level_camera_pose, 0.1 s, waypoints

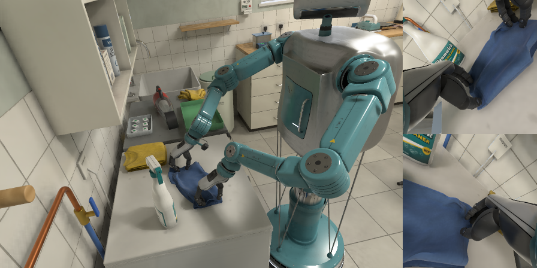R -155 685 818, -1 100 0, -99 -1 -12, 23, tips 15 28 124, 21 65 125, 3 66 125. L -35 683 629, 0 100 0, 98 -1 21, 43, tips 15 -18 125, 21 -76 126, 4 -76 125. Base. Camera 1555, -6 53 84, 99 10 0
R461671454499600500401499488023t500500500i500500500m500500500 L491671407500600500598499521043t500500500i500500500m500500500 B500500500

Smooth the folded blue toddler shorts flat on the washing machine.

R460672454500600500401500487080t500473500i499534498m501532499 L490671407501600500598499521076t500513500i500477499m500485500
